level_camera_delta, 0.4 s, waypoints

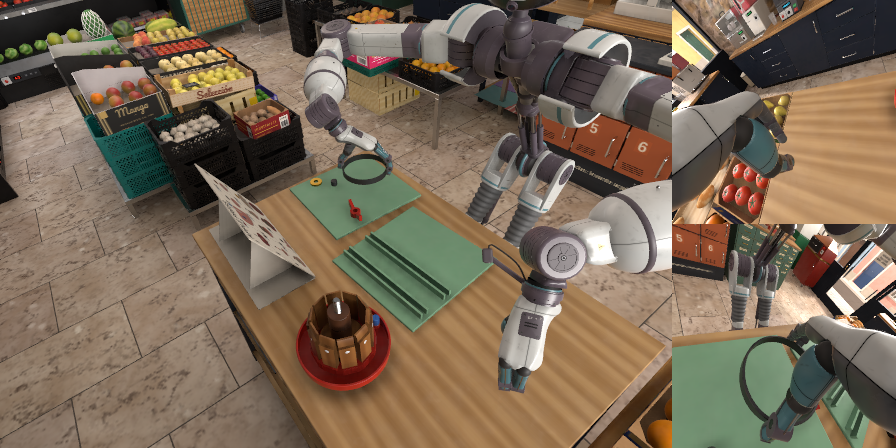R 17 818 1147, 1 100 1, 97 -1 -25, 119, tips 21 -27 144, 31 142 147, 6 141 149. L 250 762 370, 0 100 0, 38 0 93, 12, tips 21 -35 153, 23 -81 155, 8 -54 92. Base. Camera 1806, -7 68 73, 99 10 0

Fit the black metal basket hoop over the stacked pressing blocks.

R491450395499543500500t496506502i499479507m500487503 L500500500500500500499t500500500i500499499m500500500 B500500500
